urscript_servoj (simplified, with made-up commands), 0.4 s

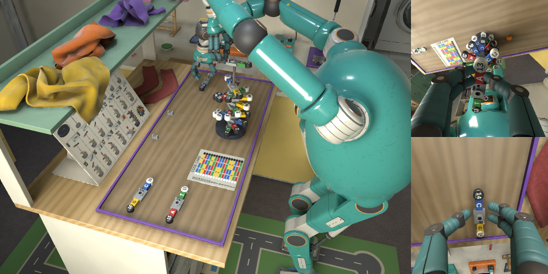R joints 117 60 -106 74 105 -71 36, 616 -281 66, 5 -9 -99, 100 -2 5, 29, tips 0 -24 145, 12 23 147, -12 22 147. L joints 145 23 -98 53 -43 109 -51, 465 -41 315, -24 14 -96, -33 -94 -6, 12, tips 0 15 145, 12 -14 146, -12 -14 146. Torso joints 418. Base. Camera 185 1049 930, 23 -72 -66, -95 -30 0
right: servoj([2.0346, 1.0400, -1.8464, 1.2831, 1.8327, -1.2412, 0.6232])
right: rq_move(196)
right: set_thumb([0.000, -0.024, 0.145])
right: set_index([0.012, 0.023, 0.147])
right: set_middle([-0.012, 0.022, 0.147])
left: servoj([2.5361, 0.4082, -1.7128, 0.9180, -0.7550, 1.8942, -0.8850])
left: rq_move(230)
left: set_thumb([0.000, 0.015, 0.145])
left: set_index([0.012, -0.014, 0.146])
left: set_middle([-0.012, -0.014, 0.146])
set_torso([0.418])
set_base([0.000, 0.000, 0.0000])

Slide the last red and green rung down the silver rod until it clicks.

right: servoj([2.0349, 1.0394, -1.8465, 1.2835, 1.8327, -1.2414, 0.6241])
right: rq_move(195)
right: set_thumb([0.000, -0.024, 0.146])
right: set_middle([-0.012, 0.023, 0.146])
left: servoj([2.5651, 0.4930, -1.7065, 1.1090, -0.7856, 1.7701, -0.8069])
left: rq_move(255)
left: set_thumb([0.000, -0.007, 0.134])
left: set_index([0.012, 0.003, 0.139])
left: set_middle([-0.012, 0.003, 0.139])
set_base([0.000, 0.000, 0.0001])
